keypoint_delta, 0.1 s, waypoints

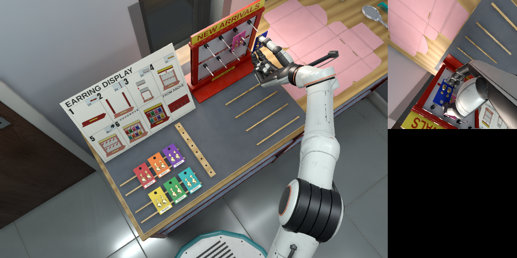R 239 857 642, -56 3 83, 2 100 -2, 64, tips 21 25 177, 33 109 178, 9 113 178, -14 61 80, -31 59 72. Base. Camera 1096, 0 93 36, 100 0 0

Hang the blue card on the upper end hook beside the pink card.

R500502507500509499499481502t501513498i500496500m500493499r500500500l501500501 B500500500
